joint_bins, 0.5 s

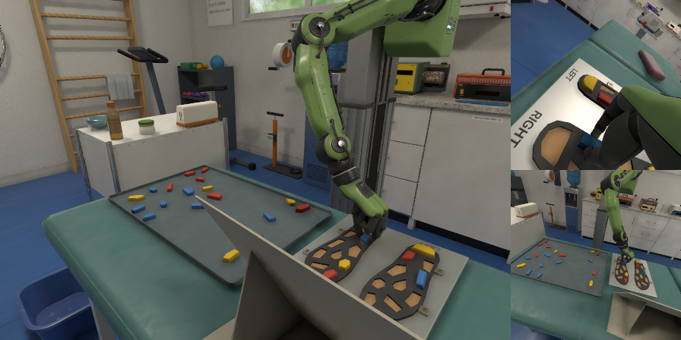R joints -55 64 79 12 63, 192 -531 35, -2 0 -100, 100 2 -2, 6, tips 15 33 124, 16 62 126, 7 45 63, -10 43 56. Torso joints 741. Base. Camera 478 -1156 452, -68 64 -36, 69 73 -2

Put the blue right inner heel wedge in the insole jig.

128 128 128 128 128 31 127 122 129 127 133 129 128 128 128 128 128 128 128 128 128 128
